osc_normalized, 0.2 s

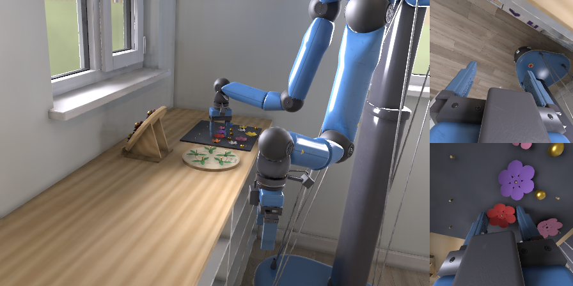R 426 -406 24, 0 0 -100, -97 -26 0, 58. L 330 487 92, 0 0 -100, 0 -100 0, 94. Base. Camera 478 1282 603, -2 -94 -35, -100 0 6

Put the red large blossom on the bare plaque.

[0.000, 0.000, 0.003, 0.000, 0.000, 0.000, -0.01, 0.000, 0.000, 0.000, 0.000, 0.000, 0.000, -1.00, 0.000, 0.000, 0.000]
